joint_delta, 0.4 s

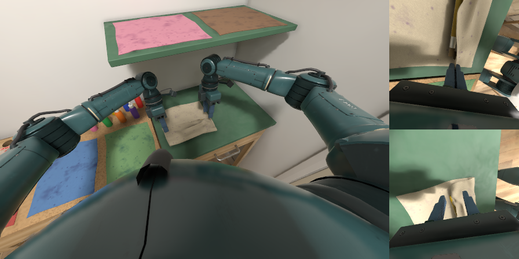R joints 72 32 -80 79 83 -94 -54, 498 -172 862, -18 2 -98, -97 -18 17, 41. L joints 67 13 -75 65 88 -97 -29, 460 33 842, -39 -13 -91, -90 -15 41, 2. Torso joints 390. Base. Head -13 54. Camera 100 -16 1308, 57 -13 -81, -22 -97 0

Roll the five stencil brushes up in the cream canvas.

R496504499509493509504498 L500500500500500500500501 B500500500
